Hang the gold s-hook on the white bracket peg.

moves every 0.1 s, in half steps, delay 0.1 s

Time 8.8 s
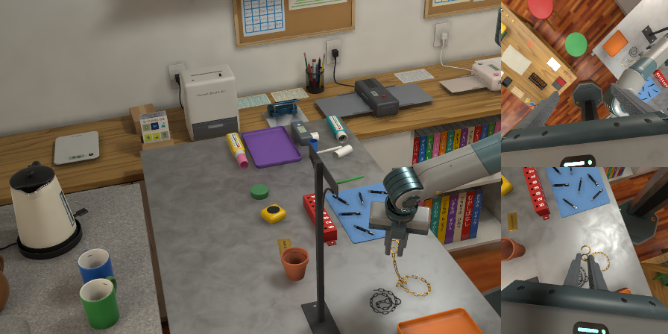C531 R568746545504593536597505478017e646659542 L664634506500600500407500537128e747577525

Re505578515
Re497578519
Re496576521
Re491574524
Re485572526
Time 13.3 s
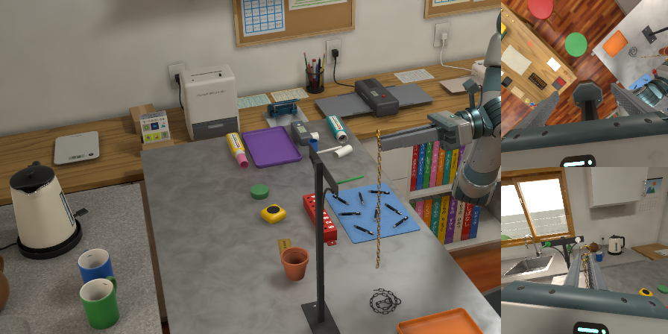C531 R554667540402510486488523597017e629732594 L664634507500600500407500537128e747577525

R440500474533486514500e435492540
R453500477525490513500e448490532
R467500486517492508500
R481498491511494506500
hold
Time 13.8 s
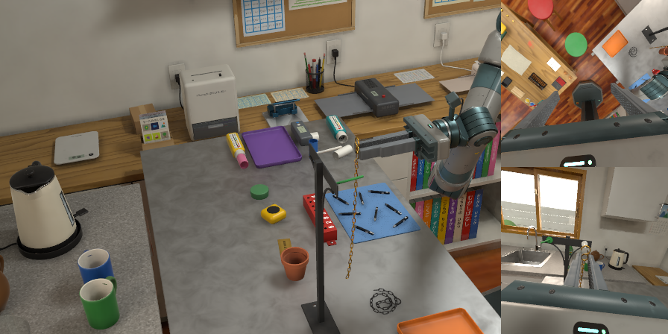C531 R542668535402504479479501598017e615731603 L664634507500600500407500537128e747577525

R499496498
hold
hold
hold
hold
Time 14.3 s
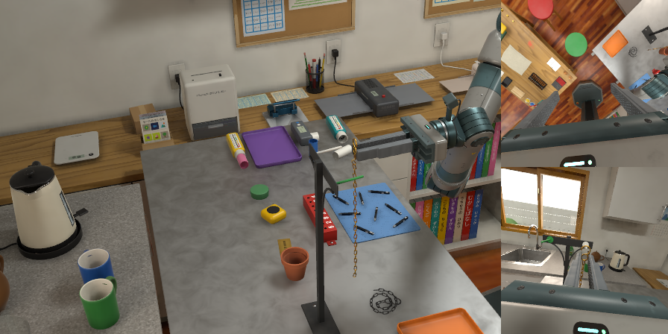C531 R542668535403504478478500598017e614730603 L664634507500600500407500537128e747577525

R503496503
hold
hold
R505496502
hold
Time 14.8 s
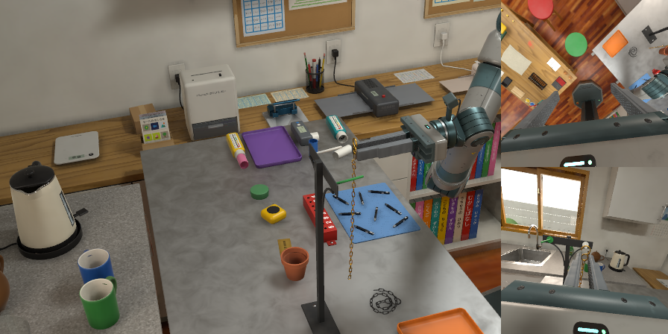C531 R542668535403504478478500598017e614730603 L664634507500600500407500537128e747577525

R505496502
hold
hold
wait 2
R500498500
R496498500
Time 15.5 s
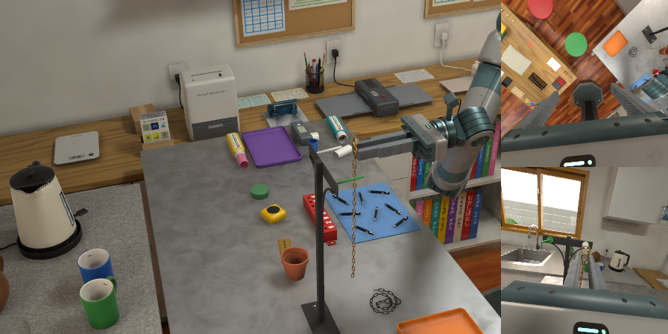C531 R542667535403504478478500598017e614730603 L664634507500600500407500537128e747577525

R487498499
R478500499502500499500
R471500498
R463502497
R463502495
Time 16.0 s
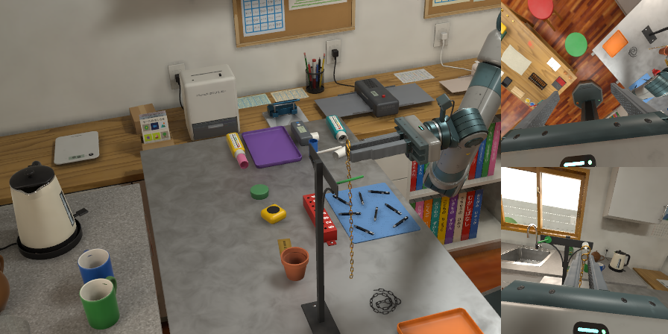C531 R537668534403505478478499598017e613730603 L664634507500600500407500537128e747577525

R462502493
R466500493
R471500493
R476498495
R480498496
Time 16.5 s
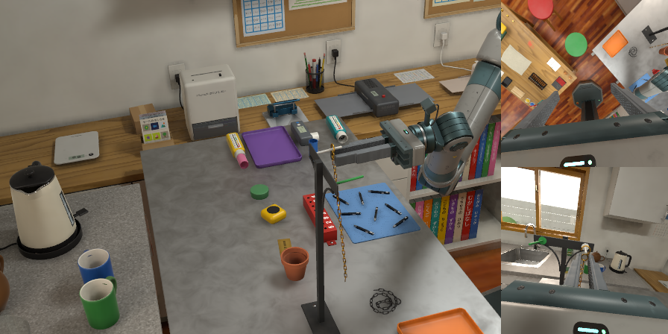C531 R529669532402505478478499598017e610728603 L664634507500600500407500537128e747577525

R486500498
R490504498e491496504
R496506500
R500506500
R503504501
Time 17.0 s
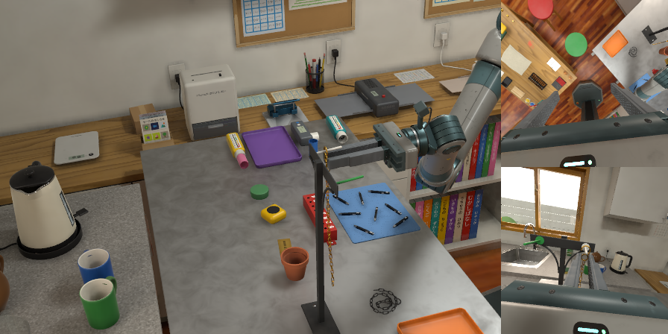C531 R526670532402505478478499598017e608727604 L664634507500600500407500537128e747577525

hold
hold
hold
hold
hold
